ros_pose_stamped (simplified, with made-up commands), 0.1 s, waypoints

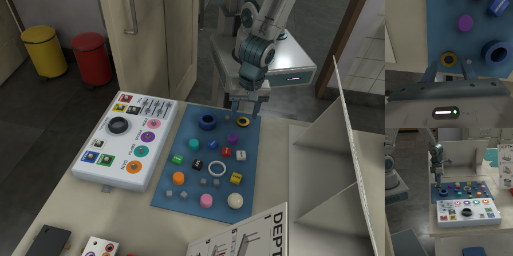R 370 -129 39, 0 0 -100, -19 -98 0, 53. Camera 959 -401 645, -67 12 -73, 17 99 1
pose: {position: {x: 0.3701, y: -0.1293, z: 0.0387}, orientation: {x: -0.995, y: 0.096, z: -0.001, w: 0.001}}
gripper: {position: 0.0533}

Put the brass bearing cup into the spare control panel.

pose: {position: {x: 0.3699, y: -0.1293, z: 0.0257}, orientation: {x: -0.996, y: 0.093, z: 0.000, w: 0.001}}
